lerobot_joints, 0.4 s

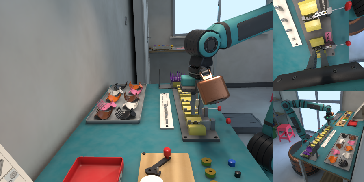R joints -2 -22 125 -1 74 -64, 437 9 80, 4 -2 -100, -91 41 -4, 13. Camera 826 580 365, -29 -91 -29, -95 32 -5
{"j1.pos": -1.9, "j2.pos": -21.6, "j3.pos": 125.2, "j4.pos": -1.0, "j5.pos": 74.2, "j6.pos": -63.7, "grip.pos": 12}

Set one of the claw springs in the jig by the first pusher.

{"j1.pos": -1.8, "j2.pos": -21.2, "j3.pos": 126.8, "j4.pos": -1.0, "j5.pos": 72.2, "j6.pos": -63.7, "grip.pos": 9}
